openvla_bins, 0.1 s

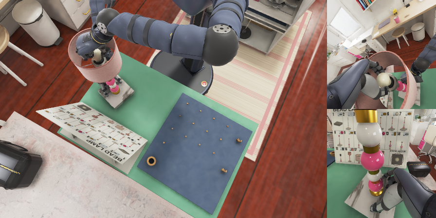R -269 -112 1122, 44 60 66, -64 73 -23, 59, tips 16 -3 125, 15 97 125, 6 43 75, -10 41 66, -22 39 59. L -255 -206 784, 0 30 95, 100 6 -2, 37, tips 16 -21 124, 24 -73 125, 6 -73 125, -10 -41 64, -21 -39 58. Base. Camera 1081, 0 -30 -95

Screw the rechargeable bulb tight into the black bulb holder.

128 128 128 128 128 128 115 128 128 128 128 128 128 128 128 128 128 128 128 128 128 128 128 128 128 128 131 139 59 128 128 128 128 128 128 128 129 128 128 128 127 128 128 127 128 128 128
